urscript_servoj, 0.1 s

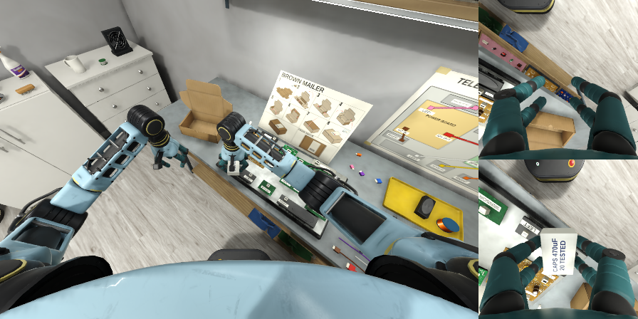R joints 45 0 -54 76 36 -103 -36, 465 22 110, 0 0 -100, 1 100 0, 41, tips 19 -28 130, 19 30 131, -19 29 131, -19 -29 131. L joints 30 43 -33 109 50 -104 -52, 462 245 154, 9 0 -100, 0 100 0, 37, tips 18 27 131, 19 -27 131, -19 -27 131, -19 27 131. Torso joints 761. Base. Head 0 56. Camera 123 0 669, 56 0 -83, 0 -100 0
servoj([0.7767, -0.0011, -0.9500, 1.3277, 0.6236, -1.7966, -0.6202]) # right
rq_move(161) # right
set_thumb([0.019, -0.028, 0.130]) # right
set_index([0.019, 0.030, 0.131]) # right
set_middle([-0.019, 0.029, 0.131]) # right
set_ring([-0.019, -0.029, 0.131]) # right
servoj([0.5260, 0.7485, -0.5740, 1.9015, 0.8735, -1.8090, -0.9131]) # left
rq_move(170) # left
set_thumb([0.018, 0.027, 0.131]) # left
set_index([0.019, -0.027, 0.131]) # left
set_middle([-0.019, -0.027, 0.131]) # left
set_ring([-0.019, 0.027, 0.131]) # left
set_torso([0.761])
set_base([0.000, 0.000, 0.0000])
set_head([-0.0024, 0.9799])

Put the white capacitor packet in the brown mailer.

servoj([0.7782, -0.0029, -0.9500, 1.3235, 0.6238, -1.7959, -0.6214]) # right
rq_move(194) # right
set_thumb([0.019, -0.006, 0.123]) # right
set_index([0.019, -0.006, 0.116]) # right
set_middle([-0.019, -0.006, 0.117]) # right
set_ring([-0.019, 0.006, 0.117]) # right
servoj([0.5266, 0.7481, -0.5740, 1.8986, 0.8739, -1.8080, -0.9149]) # left
set_thumb([0.018, 0.028, 0.131]) # left
set_base([0.031, 0.045, -0.0382])
set_head([-0.0051, 0.9789])
